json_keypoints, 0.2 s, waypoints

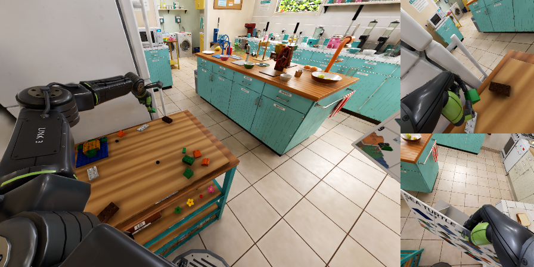R 478 -502 1288, 7 41 -91, 54 -78 -32, 0, tips 15 40 124, 20 53 126, 4 54 126, -13 52 121, -27 51 109. L 602 563 956, 1 -1 -100, -81 -59 -1, 11, tips 17 -29 106, 18 -65 108, 6 -45 62, -10 -42 56, -22 -42 51. Base. Head 24 41. Camera 100 33 1361, 69 30 -66, 40 -92 0
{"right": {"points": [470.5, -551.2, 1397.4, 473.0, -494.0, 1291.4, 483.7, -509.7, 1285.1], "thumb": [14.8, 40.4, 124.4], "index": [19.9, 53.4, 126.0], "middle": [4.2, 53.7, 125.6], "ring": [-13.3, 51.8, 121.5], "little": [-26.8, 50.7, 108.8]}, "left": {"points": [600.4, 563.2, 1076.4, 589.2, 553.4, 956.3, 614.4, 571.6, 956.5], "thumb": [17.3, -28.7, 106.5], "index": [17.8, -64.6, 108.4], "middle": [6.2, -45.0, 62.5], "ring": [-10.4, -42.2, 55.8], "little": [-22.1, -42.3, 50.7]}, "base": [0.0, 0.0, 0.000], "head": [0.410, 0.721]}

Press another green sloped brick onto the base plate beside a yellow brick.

{"right": {"points": [469.9, -550.7, 1398.4, 472.3, -493.2, 1292.6, 483.3, -509.2, 1286.1], "thumb": [16.2, 59.3, 117.0], "index": [19.6, 38.3, 119.8], "middle": [4.4, 50.9, 124.6], "ring": [-12.8, 49.3, 119.8], "little": [-26.8, 50.6, 108.7]}, "left": {"points": [600.7, 563.3, 1076.6, 593.9, 556.8, 956.6, 610.3, 568.3, 956.7], "thumb": [18.0, -31.6, 105.2], "index": [18.5, -60.1, 106.6], "middle": [6.2, -45.0, 62.4], "ring": [-10.1, -42.1, 56.1], "little": [-21.5, -41.8, 50.9]}, "base": [-1.3, -0.2, 0.003], "head": [0.402, 0.720]}
